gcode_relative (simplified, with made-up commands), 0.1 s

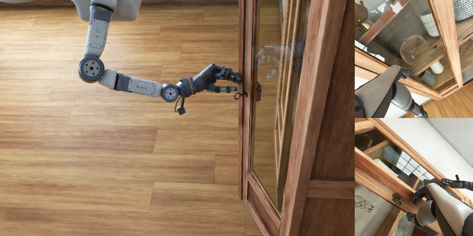R 464 -331 927, 97 -24 0, 24 97 0, 26, tips 15 26 125, 23 68 125, 6 67 125, -10 40 66, -22 39 60. L 532 -6 1142, 0 0 -100, -100 0 0, 96, tips 15 12 123, 21 -106 124, 4 -106 125, -13 -107 122, -28 -104 102. Camera 494 -1437 1999, -14 66 -74, 99 11 -10

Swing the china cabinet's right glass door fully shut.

T1 G91 G1 X13.8 Y7.6 Z-0.4 A0.0 B0.0 C0.0 S26.5
